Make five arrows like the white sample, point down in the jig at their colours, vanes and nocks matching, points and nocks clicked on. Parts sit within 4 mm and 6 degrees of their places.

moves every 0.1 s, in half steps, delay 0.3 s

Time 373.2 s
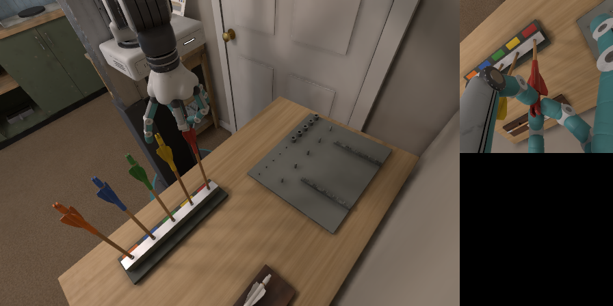C550 R460593352502600499572498430009t500488632i589471645m507510632r492511632l411471645e421473428

Rt500496500i503499499m503503500r498503500l497499499
Rt500494500m503504500r497504500
Rt500496500i505498497r498503500l495498498
Ri512496493r499501500l488496493
Ri515495491l485495491
R497492500i515495490l486495490
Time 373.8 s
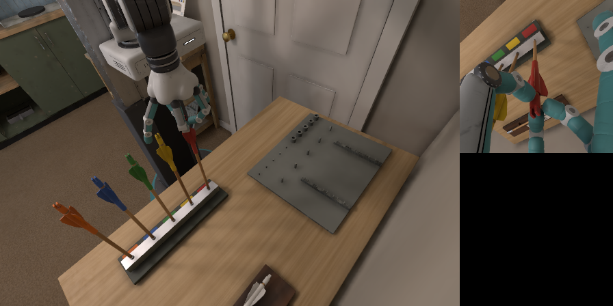C550 R460594352501600499572498430019t500482632i592470644m510513632r489515632l408470644e421473428

R497482500i511496492l489497491
R497468500l495498496
R496454502l493498493
R496438502i503499497l494498494
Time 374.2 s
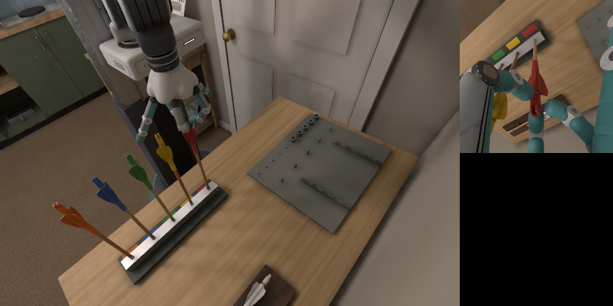C550 R460592352502600499572498430020t500482632i608465634m510514632r489515632l393465635e420473429

R495428503l497499497
R483426504
R466430508t500498500m501502500r499502500
R447436514t500494500m503505500r497504500
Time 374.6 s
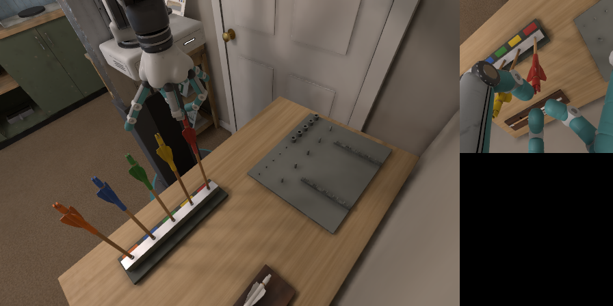C550 R459580352502600498572498430020t500482632i612463630m510514632r489515632l388463629e417471434

R430442518t500491500m505507500r495507500
R422448522t500489500m507509500r494509500
R419450522t500489503m507510503r493510503
R416450522t500489507m507510507r493510507
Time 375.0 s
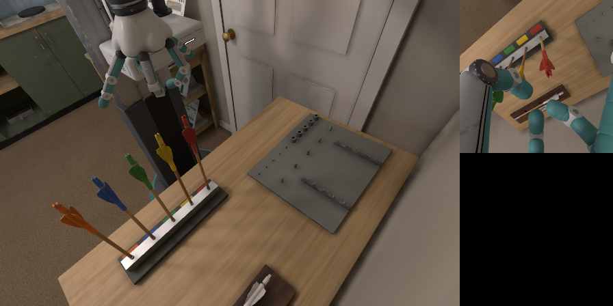C550 R449566355502600498572497430029t500477632i612463629m513518632r487518632l387463629e411469444

R416452522t500492507m506508507
R423454520t500495504r497504505
R433460518
R451472513r499501501
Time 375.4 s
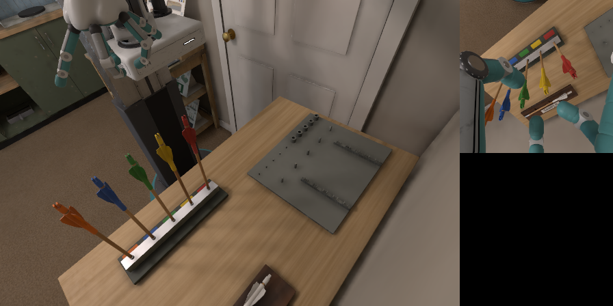C550 R432555360502600498572497430056t500464638i612463629m521529638r479529638l387463629e407468456

R469482507
R485490502
hold
hold
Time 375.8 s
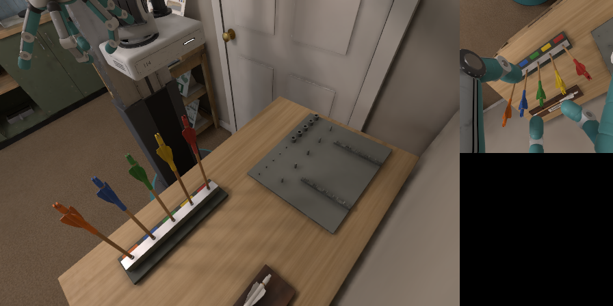C550 R421549363502600498572497431060t500462640i612463629m522531640r478531640l387463629e406468463

hold
hold
hold
R499500499
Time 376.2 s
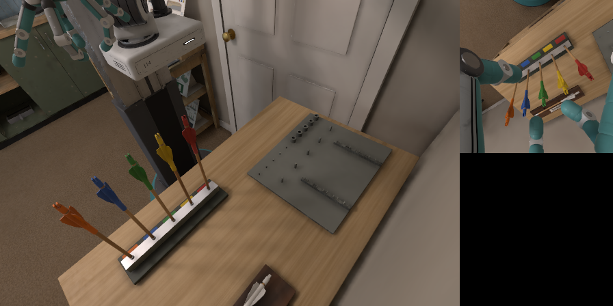C550 R420548363502600499572498430060t500462639i612463629m523531640r478531640l387463629e406468463

hold
hold
R500500500
hold
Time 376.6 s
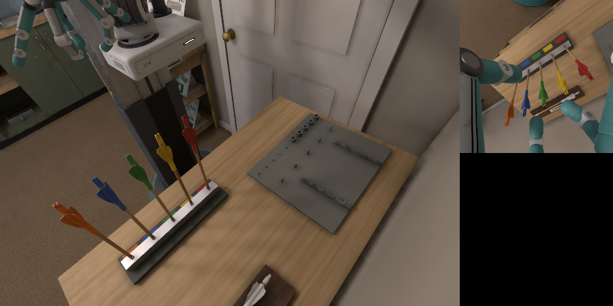C550 R420549363502600499572498430060t500462639i612463629m523531640r478531640l387463629e406468463

hold
hold
hold
hold
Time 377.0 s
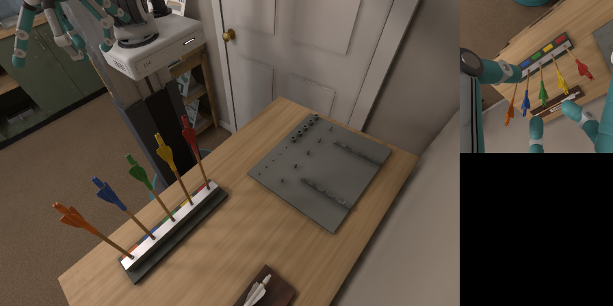C550 R420549363502600499572498430060t500462639i612463629m523531640r478531640l387463629e406468463

done
